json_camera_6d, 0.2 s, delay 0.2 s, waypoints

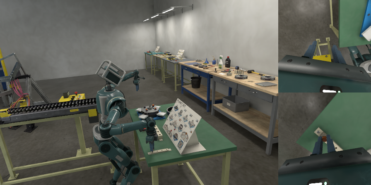R 94 404 1341, 8 95 29, 36 -30 88, 14. L -18 -37 2242, 7 95 29, -19 30 -93, 50. Base. Camera 819, -8 -95 -29
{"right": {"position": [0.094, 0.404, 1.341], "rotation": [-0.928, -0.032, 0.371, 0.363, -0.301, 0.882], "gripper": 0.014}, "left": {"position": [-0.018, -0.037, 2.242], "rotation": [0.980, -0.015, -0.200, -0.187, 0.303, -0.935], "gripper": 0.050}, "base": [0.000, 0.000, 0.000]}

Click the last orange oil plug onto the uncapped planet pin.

{"right": {"position": [0.091, 0.333, 1.403], "rotation": [-0.927, -0.035, 0.373, 0.365, -0.303, 0.880], "gripper": 0.000}, "left": {"position": [-0.017, -0.037, 2.243], "rotation": [0.979, -0.015, -0.205, -0.190, 0.308, -0.932], "gripper": 0.050}, "base": [0.000, 0.000, 0.000]}
